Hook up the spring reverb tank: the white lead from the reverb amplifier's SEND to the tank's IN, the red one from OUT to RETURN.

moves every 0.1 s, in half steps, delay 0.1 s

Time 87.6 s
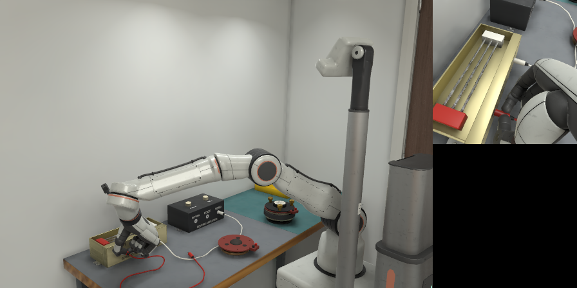C510 R425647537454588512567525570000t524553654i526578657m509565588r486561579l469559572e535569528

R503498499t501511495i502488494
Rt501510495
Ri501489494m500499501
Rt501505497i501494496m500498504r500499502l501499502
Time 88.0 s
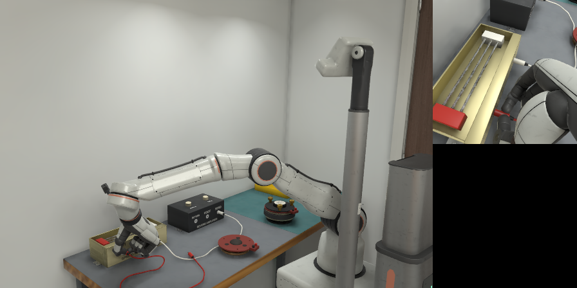C510 R425647537455588511567525570000t524553655i526578657m509565588r486561579l469559572e535569528

Rt500497499i500504498m500499505r500498505l501497507
Rt500491501i499510499m500496511r500497512l501498508
Rt500491501i499511500m500499512r500498507l501498510
Ri499509501l501499506
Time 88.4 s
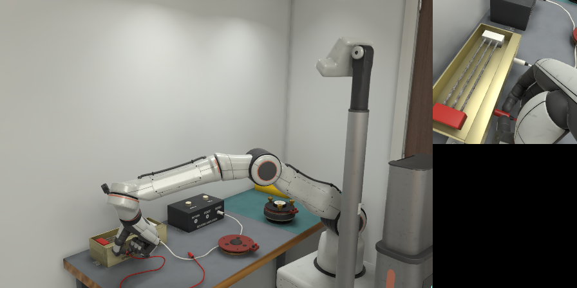C510 R425647537455588511567525570003t525548655i525585656m509561597r486558588l469557579e535569528

Rt500497500i499503501m500502505r500500503
Rm500501503l500500502
Ri500499500l500500501
Rt500501500r500500503
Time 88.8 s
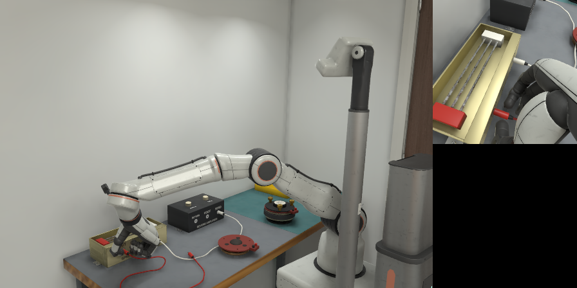C510 R426647537455588511567525570012t524543655i524590657m509562605r486558592l469556585e535569528

Rr500499502
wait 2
R506486497
R514472492501500498500
R529456489501504498500
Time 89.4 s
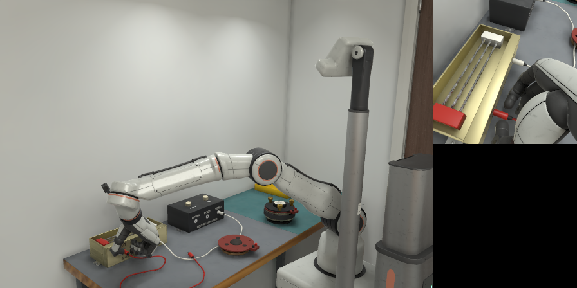C510 R427644536455589512567525570011t524544655i525590657m509562605r486557594l470556584e536568527

R546454492504510498500
R570460503509520496500
R589476514512530491500
R597490523513534489500
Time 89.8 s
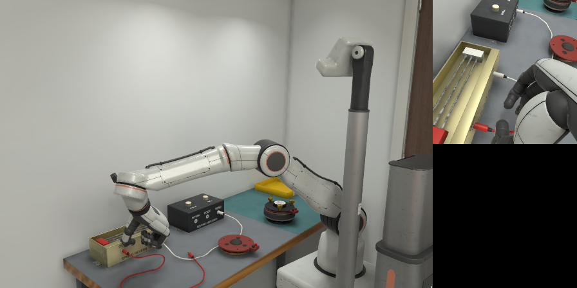C510 R441636537460589522577519561011t524544655i525590657m509562605r486557594l470556584e542560527

R597500528514536487500
R602508528512536486500
R596516525512536486500
R584522522511532485500
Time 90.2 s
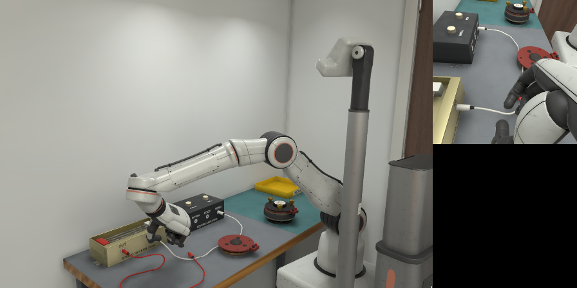C510 R462637543474589538591509541011t525544655i525590657m509562605r486557594l470556584e547555528

R565526516508526486500
R549526512506520490500
R533522507504514493500
R519512504
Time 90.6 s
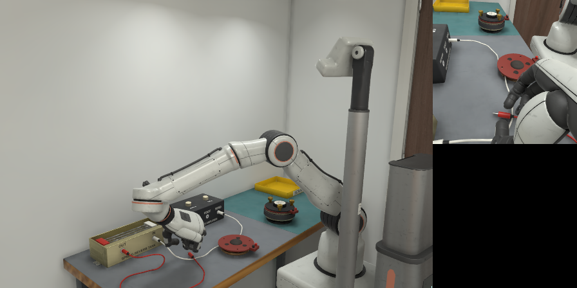C510 R473643546486588545596501528011t525544655i525590657m509562605r486557594l470556584e546555529

hold
hold
hold
R507504504500496500500
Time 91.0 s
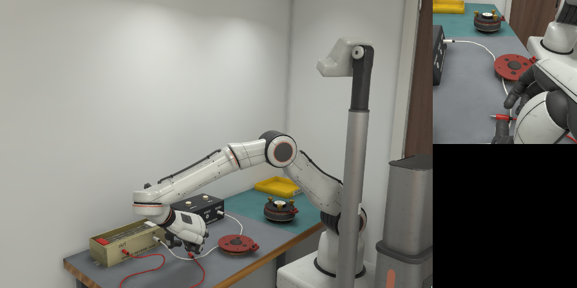C510 R474643546487588545596500527011t525544655i525590657m509562605r486557594l470556584e546555529

R513512505500490500500
R519520506500484500500
R521524507500480500500
R521524507500480500500
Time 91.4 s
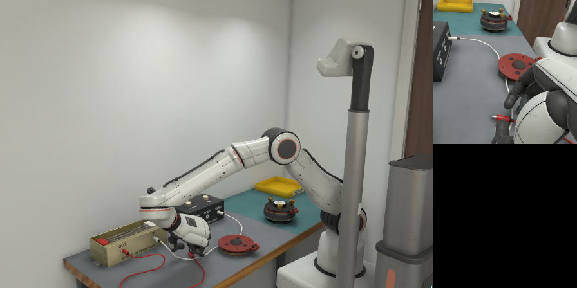C510 R477648547482588544593500538011t525544655i525590657m509562605r486557594l470556584e550552529

R518524505500484500500
R510524503
R503522502
R502520501
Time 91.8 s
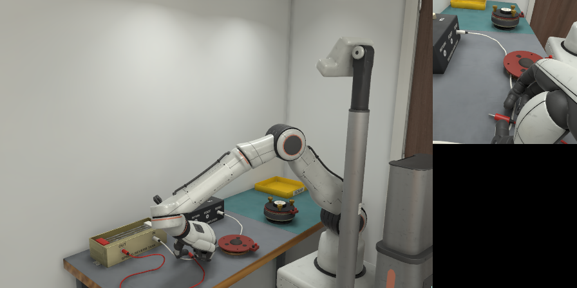C510 R479653548479588543590500544011t525544655i525590657m509562605r486557594l470556584e552550529

R502516501
R502510501
hold
hold
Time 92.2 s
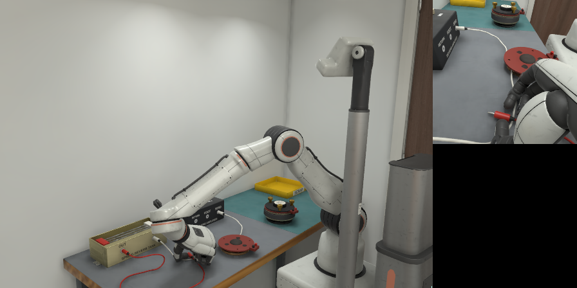C510 R479655548479588543590500544010t525544655i525590657m509562605r486557594l470556584e551551528

hold
Rt499504500i500495500
R503500499
Ri500495500
R503500502t500503500i501495500
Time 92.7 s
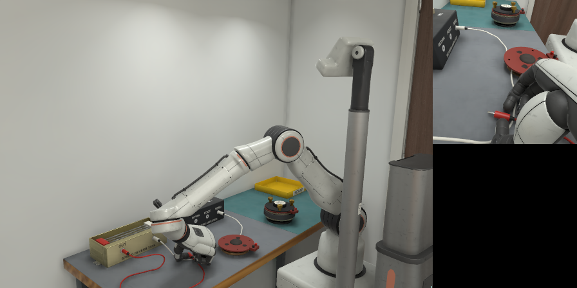C510 R479655548479588542590500544006t525546655i525586657m509562605r486557594l470556584e551551528

Rt500503500i501495500
Ri501495500
Rt499504500i500495500
Rt499504500i500495500
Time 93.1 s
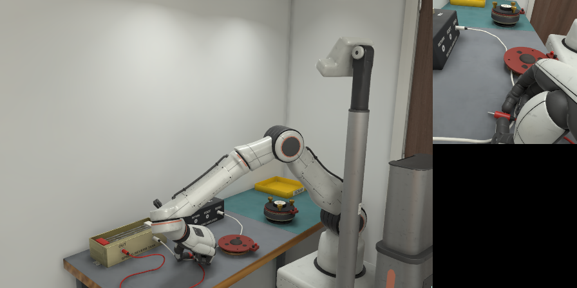C510 R479655548479588542590500544001t525549655i526580657m509562605r486557594l470556584e551551528

Rt499505500i500495500
Rt499502499i500497499
Rt500506497i501494497m500500497r500501497l501500498
Rt500510495i502490494m500499495r500500496l501501496
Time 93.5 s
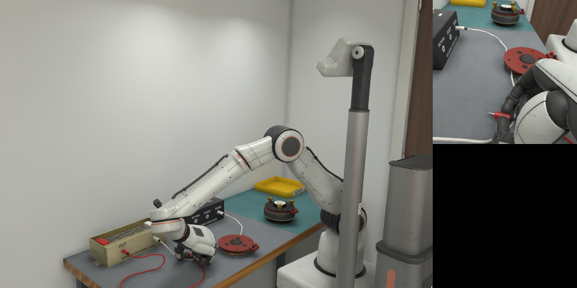C510 R479655548479588542590500544000t525550655i526578657m509562605r486557593l470556584e551551528

Rr500500496
Rm500500495r500500496l501501496
Rm500500495r499500496l501501497
Rr499500496l500501497
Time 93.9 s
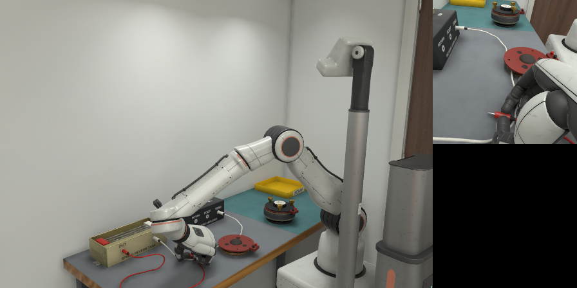C510 R479655548479588542590500544000t525551655i526577657m509562598r486557588l470557579e551551528

Rm500500496r500501496l500501497
Rm500500496r500501496l500501497
R503498499
R503492499m500500496r500501496l500501497
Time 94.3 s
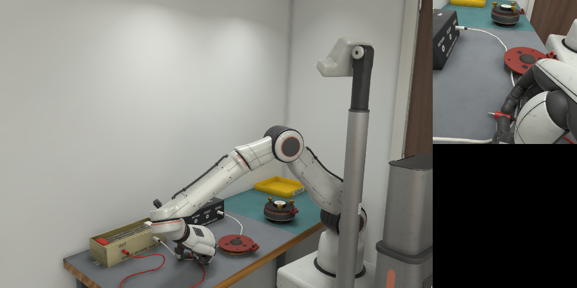C510 R479655548479588542590500544000t525551655i526577657m510562593r486558583l469558575e551551528

R504484498t500508496i501492496m500501497l500501497
R503474495t500506498i501495498m500501497r499501497
R503470495t501505498i501496498m500502498r499502499
R503468495m500501499
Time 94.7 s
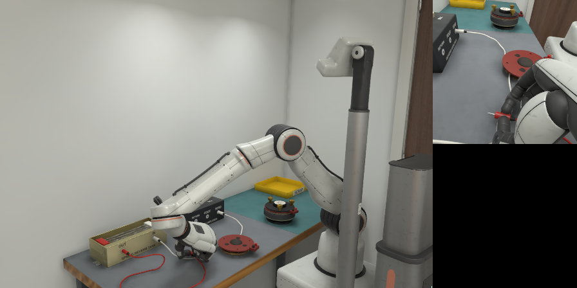C510 R479651547479588542590500544000t524551655i526577657m510563590r486559580l469560573e553550529

R505470496m500501500
R504482498500500500500t500505498
hold
hold
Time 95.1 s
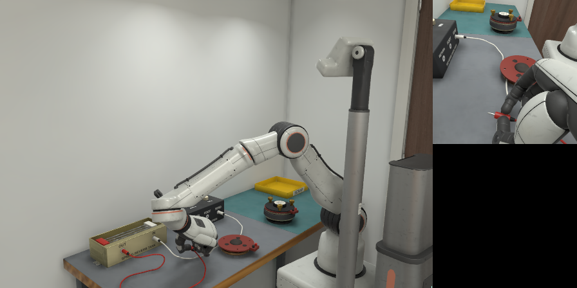C510 R480647546479588542590500544000t524551655i526577657m510564589r486560580l469560573e554548529

hold
R503488515500496500500
R506474531498492499500
R507460548497488498500i501495498
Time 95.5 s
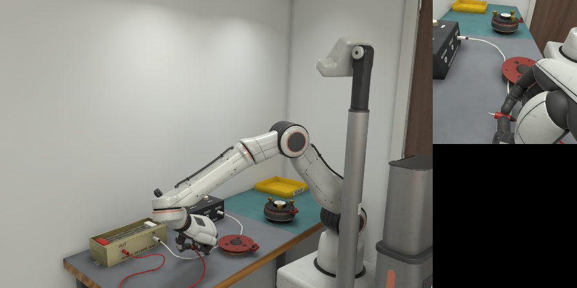C510 R480644549478589541588500547000t524551655i526577657m510564590r486560580l469560573e556546530

R512454560497486498500t501506497i501494497r500501500
R520452571498484499500t501507497i501493497
R529454574498484499500t501508496i501492496r500501499
R542460577498482496500t501509496i501492495
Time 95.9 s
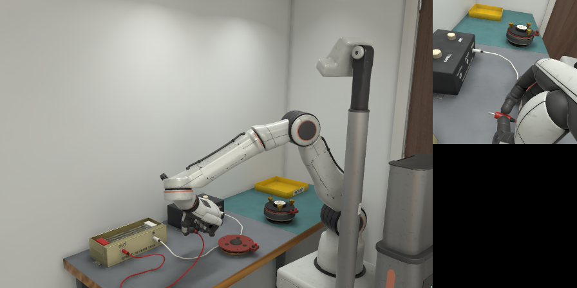C510 R483635563474590536582501557000t524551655i526577657m510564590r486561580l469559573e568538537

R553468574498482496500t501510496i502491495
R562478572499482497500
R563490568499484497500t501510495m500500499
R553504560499486497500
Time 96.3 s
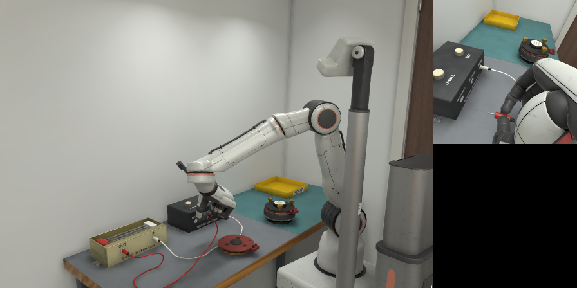C510 R494630577472591530574501567000t524551655i527577657m510564590r486561580l469559572e582533542

R537514549499488497500
R516520532501492498500
R503522520501496498500
R498514508
